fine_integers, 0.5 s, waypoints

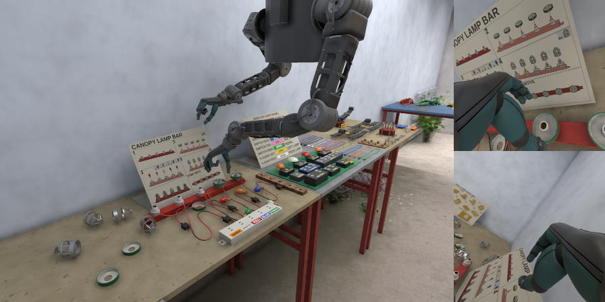R 317 -273 327, 57 10 -81, 80 15 58, 16, tips 15 25 125, 15 69 126, 7 44 74, -10 40 66. L 298 -153 112, -2 -2 -100, -72 69 0, 77, tips 15 -1 125, 24 -93 126, 7 -92 126, -10 -40 66. Base. Camera 775 875 588, -43 -84 -32, -89 46 -2
31656,-27293,32664,17054,20485,6466,1623,1491,2493,12455,1500,6870,12562,668,4363,7387,-1004,4031,6620,29848,-15270,11180,12194,-28685,124,7663,1538,-78,12468,2401,-9260,12576,662,-9222,12560,-976,-3988,6580,0,0,0

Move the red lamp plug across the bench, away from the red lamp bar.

31804,-27281,32702,17048,20477,6479,1624,1494,2447,12428,1500,6845,12513,664,4360,7372,-1002,4031,6630,30054,-15202,11239,12198,-28696,127,7649,1558,-68,12457,2394,-9279,12568,663,-9202,12559,-979,-4000,6554,9381,2527,0
